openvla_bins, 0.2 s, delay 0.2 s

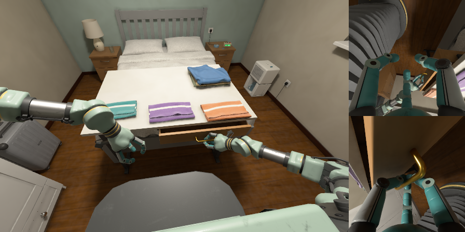R 194 151 787, -55 5 83, 11 99 1, 0, tips 0 -7 146, 5 2 145, -4 4 146. L -165 160 553, 32 69 64, -59 -38 71, 40, tips 0 28 147, 24 -14 147, -24 -14 147. Base. Head -8 48. Camera 1434, 0 -67 -75

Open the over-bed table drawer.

129 137 120 123 128 128 65 128 128 128 128 128 128 128 128 128 128 128 128 128 128 128 72 128 128 128 128 128 128 128 128 128 128 128 128 128 128
